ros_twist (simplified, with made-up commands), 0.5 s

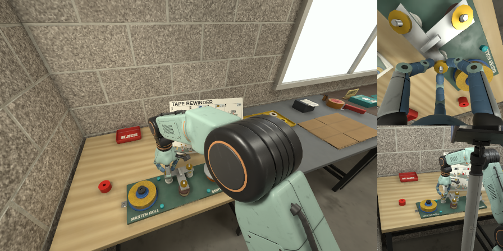R 484 270 72, -1 0 -100, -62 78 0, 30, tips 0 -22 146, 20 11 146, -21 12 146. Base. Camera 65 204 619, 81 -5 -58, -6 -100 0

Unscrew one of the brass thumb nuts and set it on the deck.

twist: {linear: {x: -0.001, y: 0.000, z: 0.000}, angular: {x: 0.00, y: -0.02, z: -2.05}}
gripper: {position: 0.030}
thumb: {thumb_x: 0.000, thumb_y: 0.000, thumb_z: 0.000}
index: {index_x: -0.001, index_y: 0.002, index_z: -0.001}
middle: {middle_x: 0.000, middle_y: 0.000, middle_z: 0.000}
cmd_vel: {linear: {x: 0.000, y: 0.000}, angular: {z: 0.000}}
